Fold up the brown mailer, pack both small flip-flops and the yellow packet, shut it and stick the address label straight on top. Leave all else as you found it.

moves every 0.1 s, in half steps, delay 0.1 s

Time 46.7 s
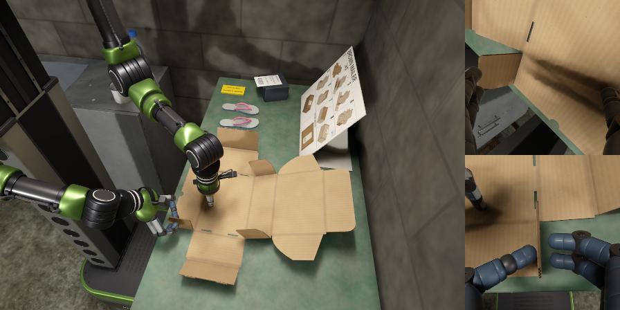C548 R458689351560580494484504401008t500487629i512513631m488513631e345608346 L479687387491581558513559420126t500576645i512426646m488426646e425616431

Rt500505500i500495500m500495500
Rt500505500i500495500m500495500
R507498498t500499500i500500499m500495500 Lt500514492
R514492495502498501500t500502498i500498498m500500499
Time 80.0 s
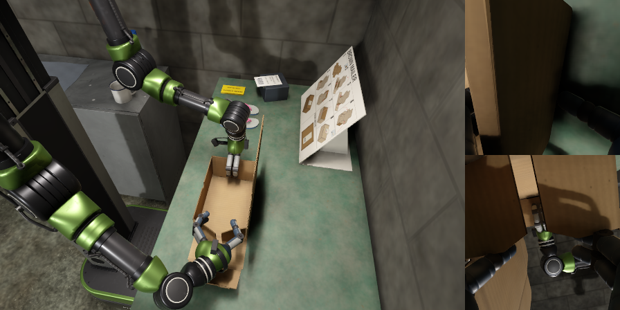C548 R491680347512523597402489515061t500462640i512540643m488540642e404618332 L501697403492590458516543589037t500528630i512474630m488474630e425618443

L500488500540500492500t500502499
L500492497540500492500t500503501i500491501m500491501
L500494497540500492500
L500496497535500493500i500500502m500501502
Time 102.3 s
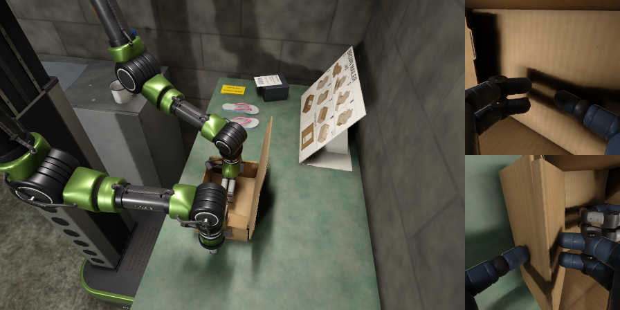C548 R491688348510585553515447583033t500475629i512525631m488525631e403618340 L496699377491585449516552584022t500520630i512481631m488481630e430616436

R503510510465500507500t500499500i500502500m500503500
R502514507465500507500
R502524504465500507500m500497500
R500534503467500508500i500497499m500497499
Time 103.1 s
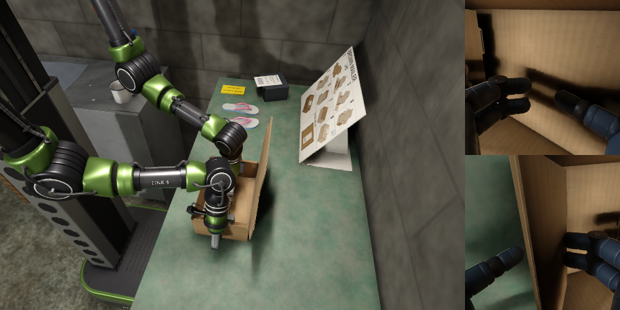C548 R491696349504598519518480596037t500473629i512527630m488527630e409617343 L496699377491585449516552584022t500520630i512481631m488481630e430616436

R500516490t500505500
R498510489t500505500
R498504489504500501500t500505500m500500501
R498502489517500497500t500505500
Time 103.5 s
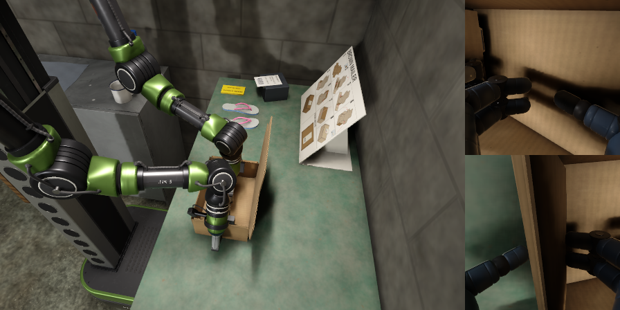C548 R491698347504599516517484597033t500480629i512530631m488530630e410617344 L496699377491585449516552584022t500520630i512481631m488481630e430616436

R499498492526500495500t500505500i500499500 L496518505499500502500
R499496492532500494500t500505500i500501500m500499500
R499492494529500494500t500505500i500501500m500501500
R500492497522500497500t500501500
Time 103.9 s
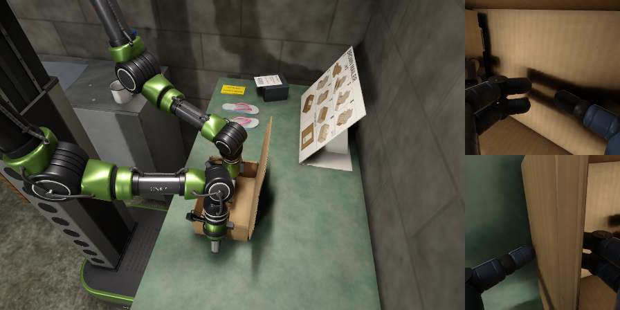C548 R490698347506595529517470594030t500486630i512533632m488533632e407618341 L496699377491585449516552584022t500520630i512481631m488481630e430616436

Rt500507495i500492498m500492498
Rt500514489i500483495m500483495 Lt500520506
R501496498503500500500t500518485i500479492m500479492
Rt500516488
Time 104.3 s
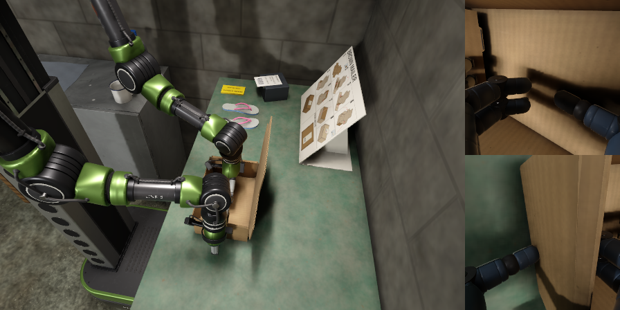C548 R490697347506593536517463592021t500490626i512528631m488528631e406618341 L496699377491586449516552584022t500520630i512481631m488481630e430616436

R502492501t500518489i500483492m500483492
hold
Rt500516491i500486493m500486493 Lt500520507
Rt500516491
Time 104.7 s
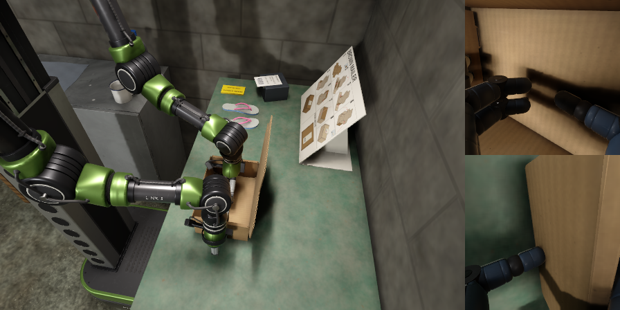C548 R490698346506593536517463592010t500495625i512522630m488522630e406618341 L497698377491586449516551584023t500521629i512481631m488481630e430616436

Rt500516490i500486492m500486492
R504492505501500498500t500511494i500490495m500490495 Lt500519507
R503494512496500499500t500502498i500498499m500498499
R505498516493500500500t500499499i500501499m500501499
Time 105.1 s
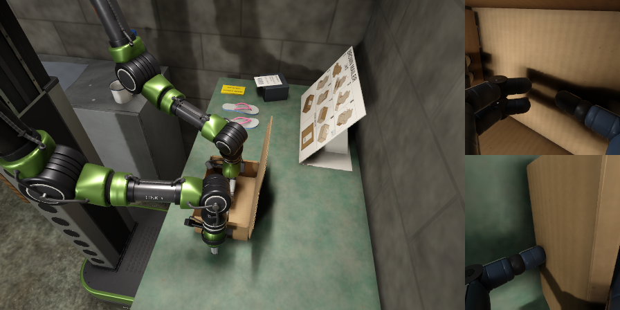C548 R490698346506593535517464592011t500494627i512522631m488522631e406618341 L497699377492586449516551584024t500522629i512481631m488481630e430616436

R505502516500500500500t500498499i500502499m500502499 Lt500518507
R504508511508500499500t500503499i500495498m500495498
R502510507514500498500t500512493i500488495m500488495
R501512506512500497500t500519487i500482492m500482492 Lt500517508
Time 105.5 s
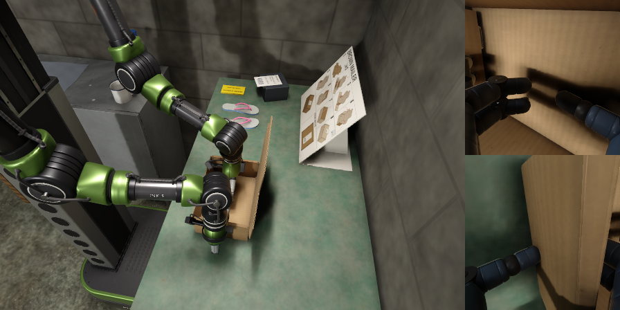C548 R490698347507593536517463591012t500491626i512521630m488521630e407618341 L497698377492586449516551584024t500522629i512481631m488481630e430616436

R502512507510500497500t500519487i500484492m500484492
R501512508t500517489i500487494m500487494 Lt500516508
R503512510t500515491i500489495 Lt500516507
R503514510
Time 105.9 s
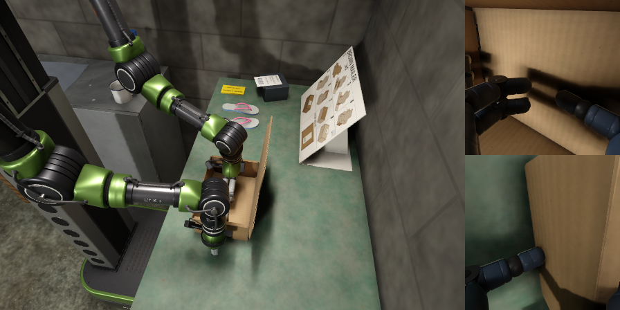C548 R490699346508592539517460590005t500494624i512516628m488516628e406618341 L497698377492586449516551584024t500522630i512481631m488481630e430616436

Rt500515490i500488494m500488494 Lt500516507
R503514510 Lt500515507
Lt500515506
hold
Lt500515506
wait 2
R502518511507498500500 Lt500514506
R503522512t500514492i500490495m500489495
R503524512508500499500t500512494i500491496m500491496
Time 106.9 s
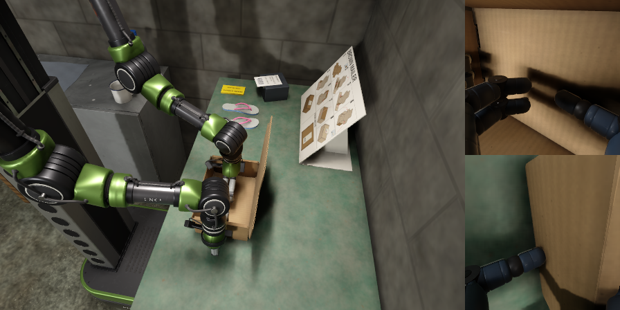C548 R490699346508592539517461590005t500494624i512516628m488516628e407618341 L497698377492586449516551584023t500521630i512481631m488481630e430616436

R502528514508500499500t500511495i500492497m500492497
R502530514t500510496i500493497m500493497 Lt500513505
R502532514
hold
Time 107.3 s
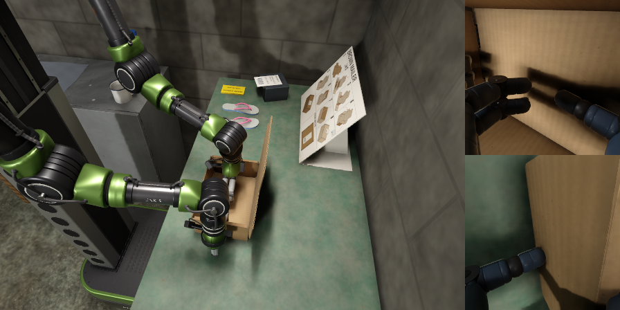C548 R490699346508592539517460590005t500494623i512517628m488516628e407618341 L497698377492586449516552584023t500521630i512481631m488481630e430616436

R504534515
R504536515t500512495i500491496m500491496
Lt500512505
Ri500490496m500490496
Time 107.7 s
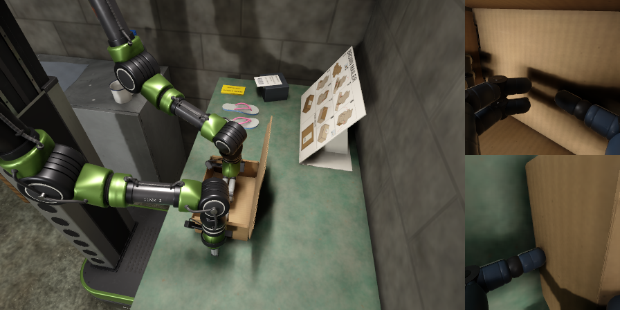C548 R490699346508592539517461590005t500495623i512517627m488516628e407618341 L497698377492586449517552584023t500521630i512481631m488481630e430616436

Rt500512494
hold
Lt500511505
hold
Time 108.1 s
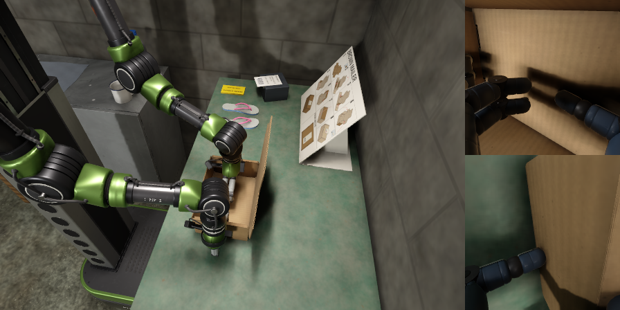C548 R490699346508592538517461590005t500495622i512516627m488516628e407618341 L497698377492586449517552584023t500521630i512481631m488481630e430616436

hold
Rt500513494i500489495m500489495
Rt500514494
Lt500510505
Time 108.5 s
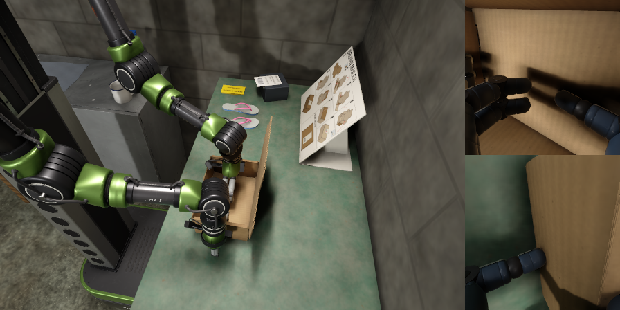C548 R490699346508592538517461590005t500495622i512517628m488516628e407618341 L497698377492586449516552584023t500521630i512481631m488481630e430616436

Rt500511497i500491497m500491497
R502530514t500509499i500493498m500493498 Lt500510504
R502530514507498500500t500507500i500495499m500495499
Rt500506501i500496499m500496499
Rt500505502i500497500 Lt500510505
R502530514t500504502m500497500
Ri500498500m500498500
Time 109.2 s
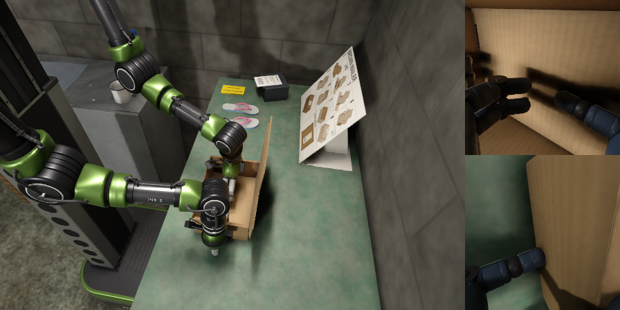C548 R491699346508592538516461591006t500494623i512517628m488517628e407618341 L497699378492586449516552584023t500521629i512481631m488481630e430616436

Rt500504502m500499500
Rt500503502i500499500
hold
Rt500502502i500501501m500501501
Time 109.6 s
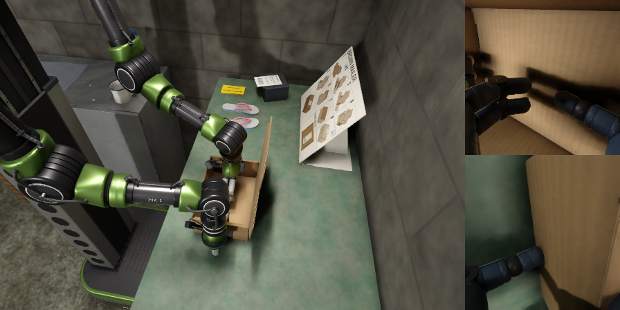C548 R491700347509592539516461590008t500493625i512518629m488517629e407618341 L497699378492586449516552584023t500521629i512481631m488481630e430616436

Rt500501502i500501501
Rm500501501
hold
R499526512505500504500
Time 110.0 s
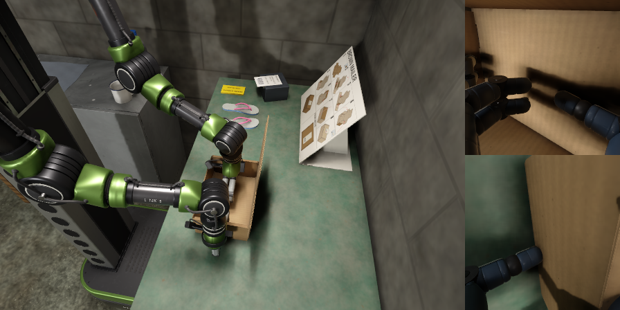C548 R491700347509592539516460590011t500492626i512520630m488519630e407618341 L497699378492586449516552584023t500521629i512481631m488481630e430616436

Rt500501501i500499500
Rt500501500
Rt500499500i500501500m500501500 Lt500510506
R498528509
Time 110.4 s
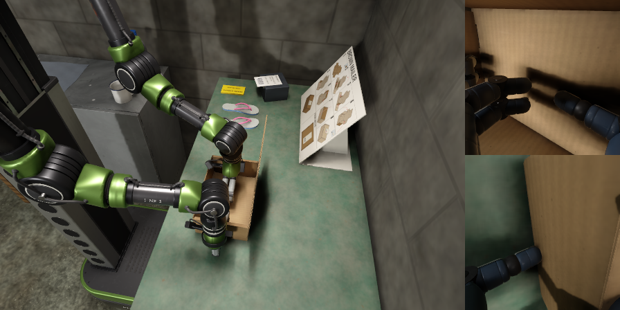C548 R491700347509591540516459590013t500491626i512521630m488520630e407618341 L497699378492586449516552584022t500520629i512481631m488481630e430616436

R498528509502500504500
hold
R498524506t500500501
R498512506i500499500
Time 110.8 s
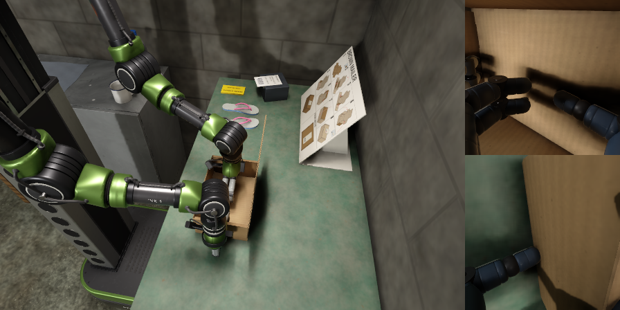C548 R491700347509591540516459590016t500490625i512523630m488522630e407618341 L497699378492586449516552584022t500520629i512481631m488481630e430616436

R498496506499500504500t500496501i500503499m500504499
R498482506496500505500t500496501i500504499
R499470504492500504500t500494501i500505500m500505500
R500468500485500504500t500485502i500505501m500505501 Lt500512506
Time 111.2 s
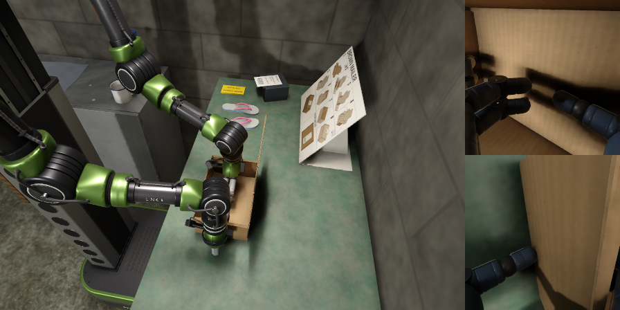C548 R491698348507592538517461591024t500484627i512526629m488525629e406618341 L497699378491586449516552584021t500519629i512481631m488481630e430616436

R498474499478500503500t500484502i500503501m500502501
R498484499471500506500t500486502i500504501m500504501 Lt500513506
R499490502468500506500t500494501
R500494503465500507500t500496502i500504502m500505502
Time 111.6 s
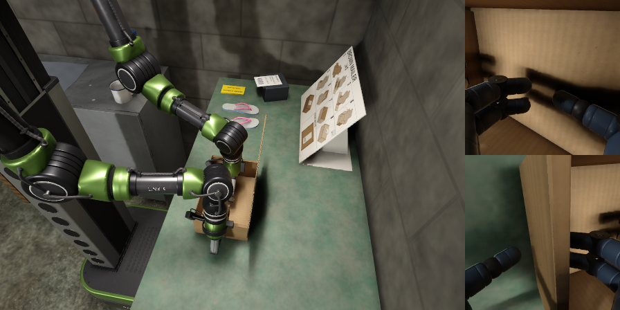C548 R491695347505597524518476595045t500468629i512530631m488530631e407618342 L497699378491586449516552584021t500519629i512481631m488481630e430616436

R500496503467500508500 Lt500514506
R499498502476500505500m500502501
R500498500
hold
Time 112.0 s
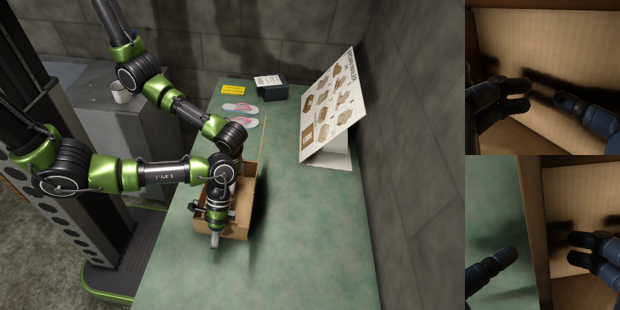C548 R491694347502600509518491598049t500466631i512533632m488533632e410617344 L497699378491586449516552584021t500519629i512481631m488481630e430616436

hold
R500500500 Lt500515506
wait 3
R498502499
R497504498
hold
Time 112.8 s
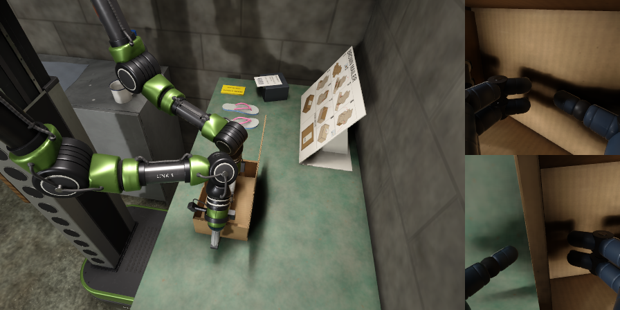C548 R490694347502600509518491598049t500466631i512533632m488533632e410617344 L497699378491586449516552584022t500520629i512481631m488481630e430616436

R498502499
Lt500515505
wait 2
R501470498503500500500t500502500i500499500m500499500 L495504504t500515506
R500438497508498499500t500506498i500495499m500496499 L496488505
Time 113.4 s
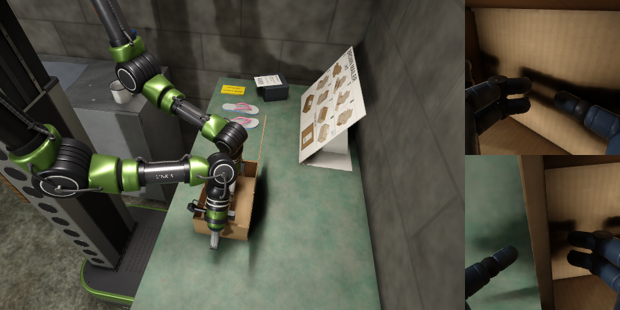C548 R490693347502600509518491598049t500467631i512533632m488533632e410617344 L497699377491586449516552584023t500521629i512481631m488481630e430616436

R492398491515488493500t500502499i500498499m500499499 L497458508499500502500
R480374483520478490500t500504498i500497499m500497499 L495430506502500501500
R465364464522466484500t500497500i500502499m500502499 L496402505507500498500t500503501
R455366440519460477500t500496501i500503500m500502500 L498388506512500497500t500490497
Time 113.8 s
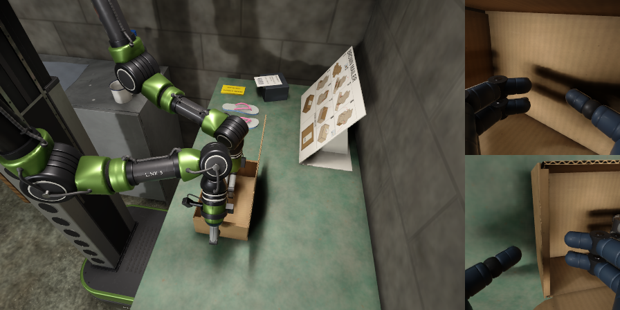C548 R489675344506598520507480598043t500470629i512530631m488530631e401619342 L497689378491586450516551585036t500534635i512481631m488481630e427617438

R446384411511454471500 L501400526514500498500t500487495
R446406388499452467500i500502501m500502501 L508422550513500499500
R449432373483452465500 L513454579
R456452371471456466500 L516480593t500498499
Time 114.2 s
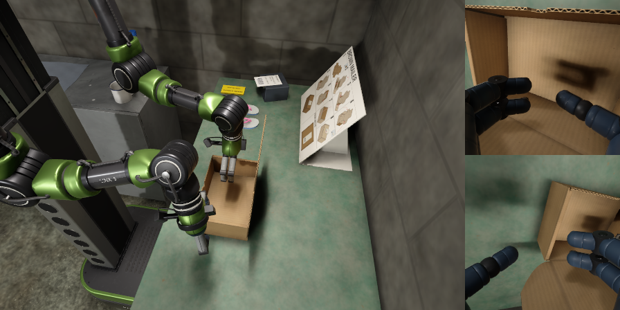C548 R481657328516595526477478595049t500466630i512533632m488533632e384619341 L498675385492590456516544588023t500521630i512481631m488481630e426617439

R470472406473470475500 L515502588
R482486450 L509516572
L508524543
R498500493 L502530521
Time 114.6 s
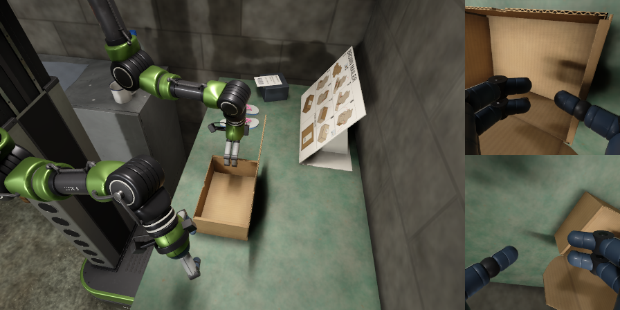C548 R477654316524596518463492593050t500466630i512533632m488533632e377618344 L500676398492590456516544588023t500521629i512481631m488481630e423618443

L501530506
L497528500501500498500
R497500500 L497522500
Lt500504503
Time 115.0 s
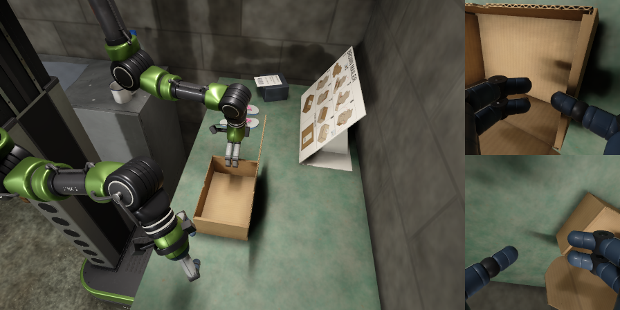C548 R477654315524596517463492593050t500466630i512533632m488533632e376618344 L501680399493590457516543589018t500516626i512481631m488481630e423618443

Lt500506505
Lt500508506
L497498498t500510507
L496482499499500502500t500511508
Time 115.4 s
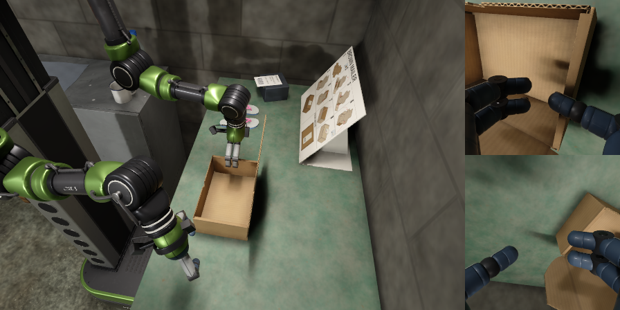C548 R477654315524596517463492593050t500466630i512533632m488533632e376618344 L501680399493590458516543589017t500515626i512481631m488481630e423618443

L498468503502500501500t500512507
L495456514507500498500t500514505i500496500m500496501
R499498502498500499500 L482438549519498484500t500513500i500492499m500492500
R496498502 L462426589530496470500t500500497i500496499m500496500
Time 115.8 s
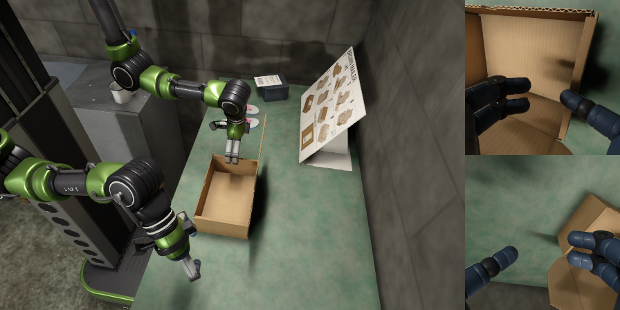C548 R478654315524596517464492593050t500466630i512533632m488533632e376618344 L500673401495592462517539591036t500531633i512478631m488478631e421618444

L450434625537496460500t500503497i500491500m500491500
L448450638537496460500t500503499i500491502m500491502
L463472604526498472500t500504500
L480486557
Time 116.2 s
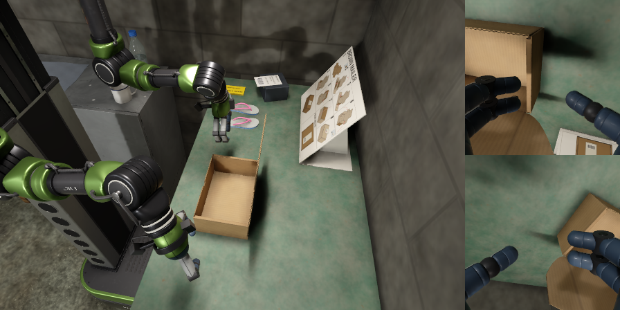C548 R477654315524596517463493593050t500466630i512533632m488533632e376618344 L493664422515597480521517596049t500534631i512468632m488468632e403619452

L495496521i500499500m500499500
hold
hold
hold
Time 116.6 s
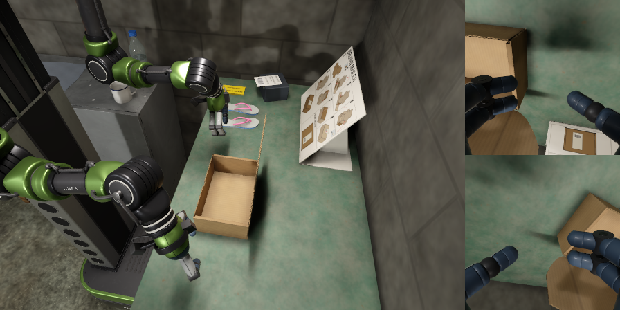C548 R478654315524596517463493593050t500466630i512533632m488533632e376618344 L492664425517597482521514597050t500534631i512467632m488467632e401619453

hold
hold
R496496502 L496498502
L496498502
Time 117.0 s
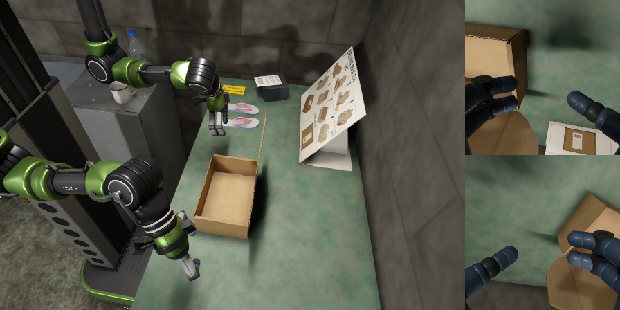C548 R477654315524596517463493593050t500466630i512533632m488533632e376618344 L492664425518597482521514597050t500534631i512467632m488467632e401619453

hold
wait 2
Lt500502501i500499501m500499501
Lt500510509i500491508m500491508
Lt500525515i500476514m500476514
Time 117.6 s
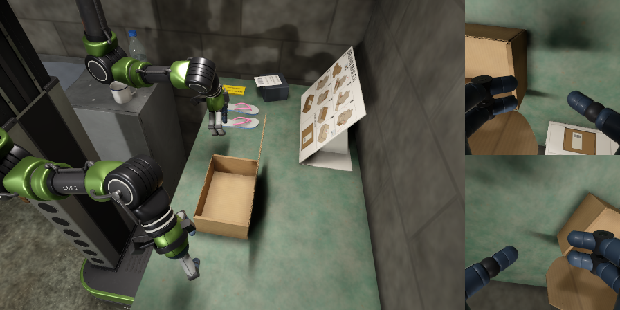C548 R477654315524596517463493593050t500466630i512533632m488533632e376618344 L492664425518597482521514597052t500535632i512466633m488466633e401619453

R497500500 Lt500532513i500470513m500470513
Lt500526507i500475507m500475507
hold
Lt500508499i500491499m500491499
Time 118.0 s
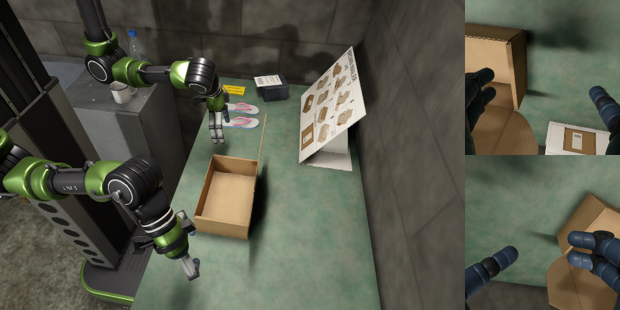C548 R477654315524596517463493593050t500466630i512533632m488533632e376618344 L492664425518597482521514597120t500570647i512433648m488433648e401619453

hold
Li500496499m500496499
Rt500498502i500501502m500501502
Rt500490509i500509508m500509508
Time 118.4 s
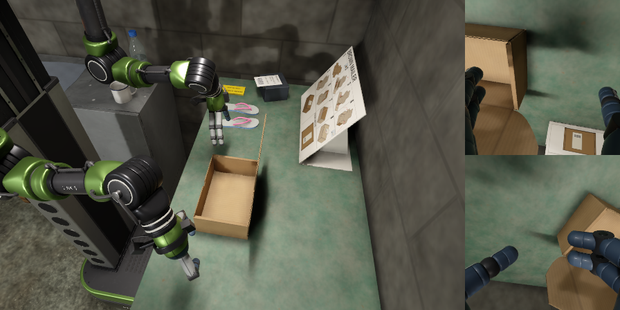C548 R477654315524596517463493593051t500466631i512533632m488533632e376618344 L492664425518597482521514597126t500575646i512426646m488426646e401619453

Rt500475515i500524514m500524514
Rt500468513i500529513m500529513
Rt500474507i500525507m500525507
Rt500486501
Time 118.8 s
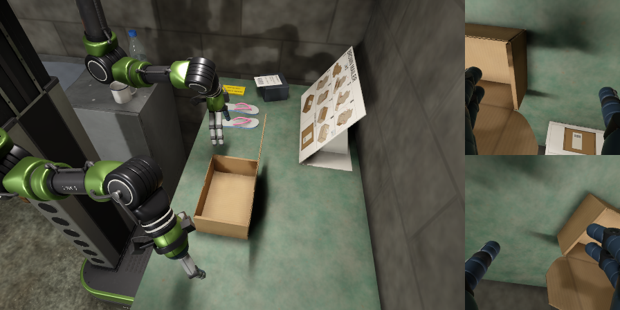C548 R477654315524596517463493593115t500433647i512565648m488565648e376618344 L492664425518597482521514597126t500575646i512426646m488426646e401619453

Rt500492499i500509499m500509499
hold
Rm500504499
Rt500507500i500493500m500493500 L501500498504498501500t500497500i500502500m500502500
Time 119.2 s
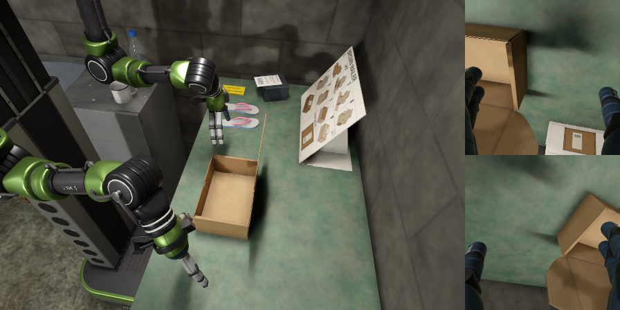C548 R477654315524596517463493593126t500425646i512573647m488573647e376618344 L492664425518597482521514597126t500575646i512426646m488426646e401619453

Rt500512500i500488500m500488500 L509504494510498503500t500491503i500508503m500508503
Ri500489499m500489499 L520508490515498506500t500498500i500503500m500503500
Rt500510499i500490499m500490499 L524510488518498509500t500498499i500504500m500504500
Rt500510500i500489500m500489500 L529510484519498511500t500493498i500508499m500508499
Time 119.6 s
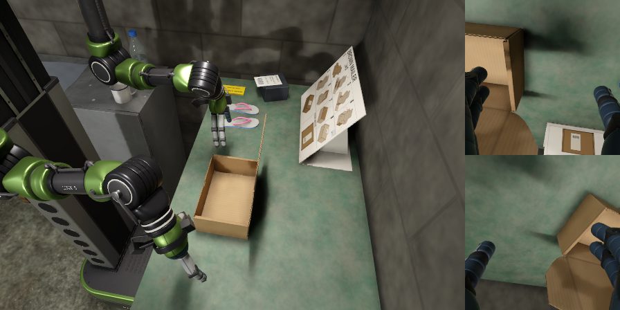C548 R477654315524596517463493593104t500438646i512559647m488559647e376618344 L495665424515598490520507598122t500570647i512431647m488431647e406619451

Rt500511499i500488500m500488500 L529512484519498511500t500492502i500506502m500506502
Rt500511500i500488500m500488500 L529512484519498511500t500500499i500500499m500500499
Rt500511500i500488500m500488500 L526512485519500511500t500498499i500502499m500502499
Rt500512500i500488500m500488500 L526512485519500511500t500499499i500501499m500501499
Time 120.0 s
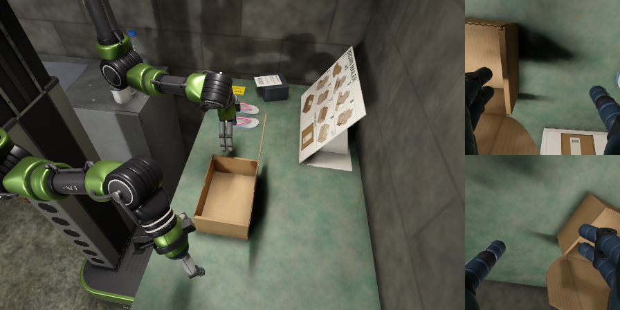C548 R477654315524596517463493593076t500452646i512545647m488545647e376618344 L500667421508600501518498598111t500565646i512437647m488437647e416619445

Rt500512500i500488500m500488500 L526514485519498511500t500497499i500503499m500503499
Rt500512500i500488500m500488500 L522520487516498509500t500496500i500504500m500504500
Rt500511500i500495500m500495500 L513528492t500498500i500501500m500501500
Rt500505500i500495500m500495500 L504534498t500485501i500511501m500511501
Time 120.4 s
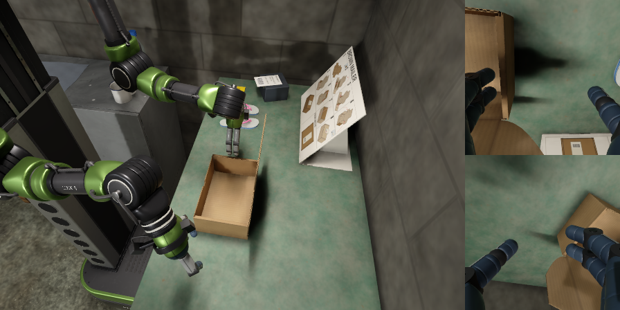C548 R477654315524596517463493593048t500467646i512532647m488532647e376618344 L504671419502599510518490598103t500561646i512440647m488440647e425617440

Rt500501500i500499500m500499500 L499534502t500499500i500502500m500502500
Rt500508498i500492499m500492499 L497532500t500491501i500508501m500507501
Rt500503500i500497500m500497500 L497528500t500506499i500496499m500496499
Rt500509498i500493499m500493499 L497524500
